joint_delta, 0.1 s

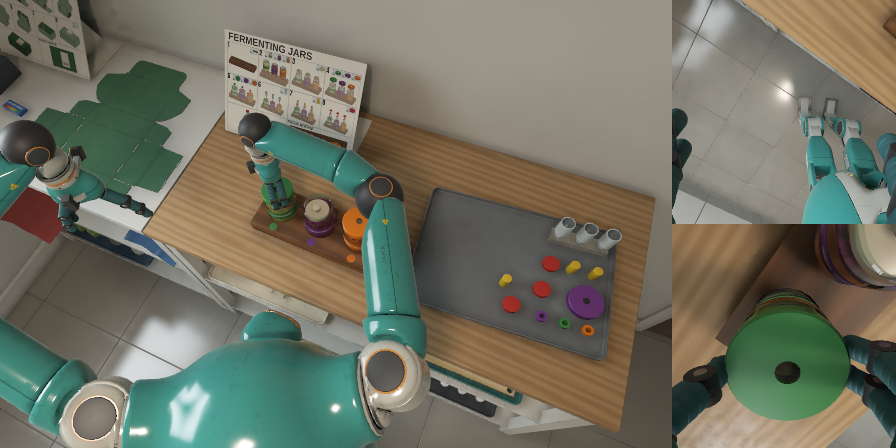R joints 98 30 -71 66 -89 93 47, 543 -35 131, 0 0 -100, -99 -16 0, 72, tips 0 -43 145, 12 46 146, -12 46 146. L joints 113 80 -69 102 -63 108 -38, 396 272 340, 0 0 -100, 0 -100 0, 126, tips 0 75 145, 12 -74 147, -12 -74 147. Torso joints 480. Base. Camera -73 -181 1088, 46 1 -89, -11 -99 -7

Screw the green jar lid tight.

R497502497503499495725485t500538489i500467494m500467494 L502501501499500502500500 B500500500
